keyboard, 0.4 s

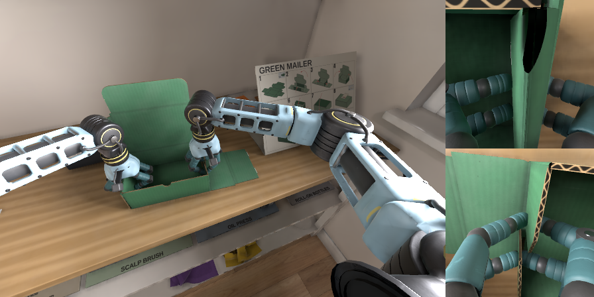R -54 462 383, -1 100 3, -93 0 -36, 0, tips 19 4 127, 19 16 123, -19 6 107, -19 -6 106. L -274 489 324, -1 100 1, -96 0 -26, 11, tips 19 15 106, 19 -13 104, -19 -13 104, -19 14 105. Base. Camera 493, 0 70 71, 100 0 0

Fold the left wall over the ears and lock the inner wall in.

L> f10 x11 thumb 0 -4 -1 index 0 3 0 middle 0 3 1 ring 0 -4 -2
